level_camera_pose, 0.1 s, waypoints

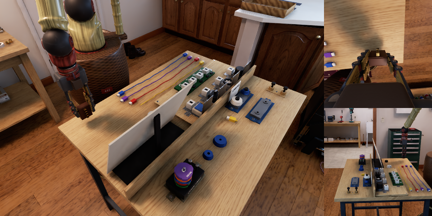R -318 538 573, 0 100 1, -72 0 -69, 47. Base. Camera 612, -1 68 73, 100 1 0
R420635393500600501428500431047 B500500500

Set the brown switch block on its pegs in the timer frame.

R435614385500600501413500450034
